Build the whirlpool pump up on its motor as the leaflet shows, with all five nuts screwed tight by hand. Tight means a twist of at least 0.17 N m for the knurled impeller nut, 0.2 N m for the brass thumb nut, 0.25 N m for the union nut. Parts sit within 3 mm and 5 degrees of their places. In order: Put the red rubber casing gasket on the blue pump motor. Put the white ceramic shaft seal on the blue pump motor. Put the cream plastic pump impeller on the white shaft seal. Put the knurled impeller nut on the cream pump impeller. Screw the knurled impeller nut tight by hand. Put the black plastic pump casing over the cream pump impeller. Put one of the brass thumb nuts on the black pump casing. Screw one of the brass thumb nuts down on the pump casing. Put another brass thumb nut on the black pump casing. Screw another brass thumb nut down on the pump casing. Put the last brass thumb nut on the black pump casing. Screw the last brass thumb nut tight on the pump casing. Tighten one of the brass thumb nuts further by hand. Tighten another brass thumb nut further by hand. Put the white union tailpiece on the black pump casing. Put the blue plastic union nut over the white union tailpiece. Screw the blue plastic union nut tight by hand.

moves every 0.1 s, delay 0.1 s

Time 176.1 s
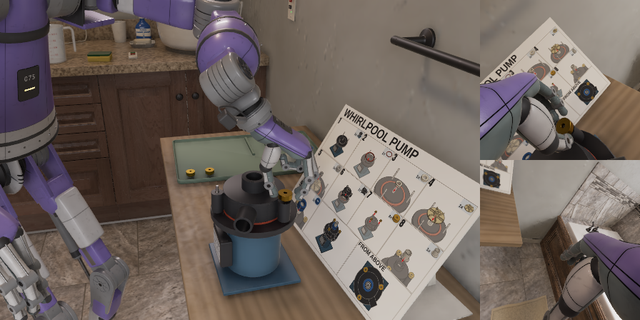C527 R429592351500600500589500455096t515488623i521606624m504606625r487607622e354586389 L522596413500600499400500492029t515475624i524432625m506431625r490460565e487534486

L498501500501452501500t500501500i500503500m500503500
L498500500501470500500i500505500m500504500
Lm500504500
Li499501500m500502500
L500500501500505500500t500492499i499503499m500502499r500500499
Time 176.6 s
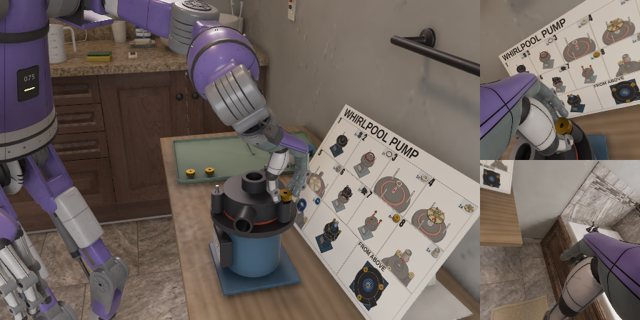C527 R429592351500600500589500455096t515488623i521606624m504606625r487607622e354586389 L522596413500600500424500435026t515476624i524436625m506435625r490460566e478536468

L500500500500522500500t500498500i500502500m500502500r500500501
L501500500500539500500t500497500
L501500501500550500500t500493499i499503499m500503499r500500499e526493549
L500501501500552501500t501482495i498508497m500507497r500500497
L499501501500552501500t502474491i498512496m500510495
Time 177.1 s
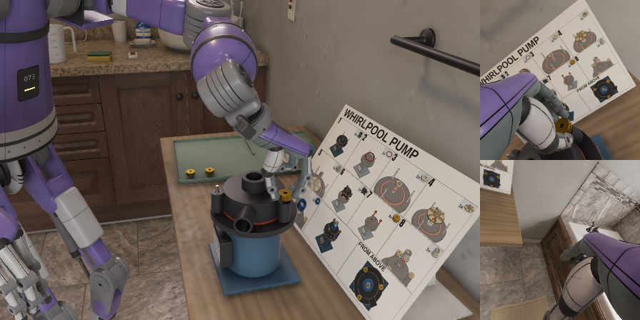C527 R429592351500600500589500455096t515488623i521606624m504606625r487607622e354587389 L522596413501600500403501475021t516474624i524438625m506438625r490460566e485535481

L500500501500553500500t501477492i499511496r500500497e512493545
L500500501500553500500i499513496m499510496r500500497
L500500501500552501500t500479493i498512496r500500497
L500500501499548501500t499481494m500509497r500500497e505493523
L500500501499543501500t499483495i498511497m500508497r500499497e504489512
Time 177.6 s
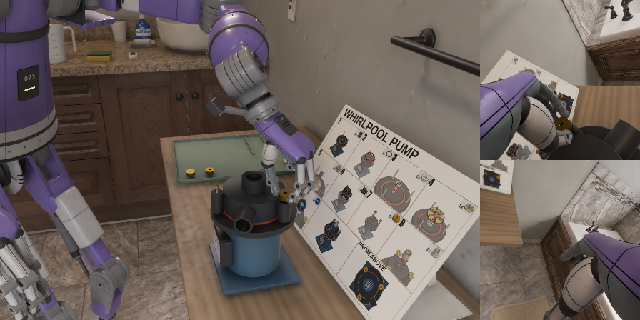C527 R429592351500600500589500455096t515488623i521606624m504606625r487607622e354586389 L522596413500600501421499561016t517470623i524438625m505439624r490460561e491531501

L500500501499539500500t499486496i498509497m500507497
L501500501499538500500t499488497i498508498m500506498r500499498
L501501501500536500500t499490497r500499498
L501501501500538500500t499490497
L501501501500541500500t498491498i499508498m500505498r500499499
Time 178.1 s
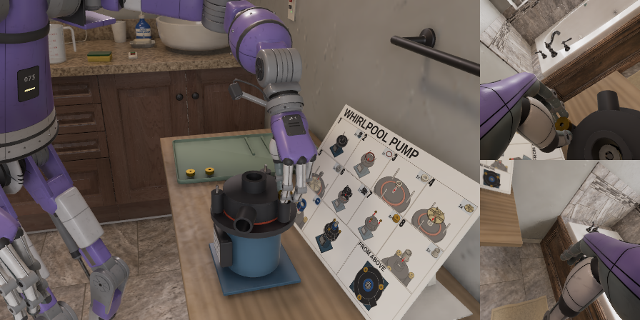C527 R429592351500600500589500455096t515488623i521606624m504606625r487607622e354587388 L521596413500600500479500598018t516471624i524438626m506438625r490458557e491531504

L500501501500538501500t498492498i499507498
L500501501500523501500
hold
hold
L501501501500500500500t499493498i499506498m500505498
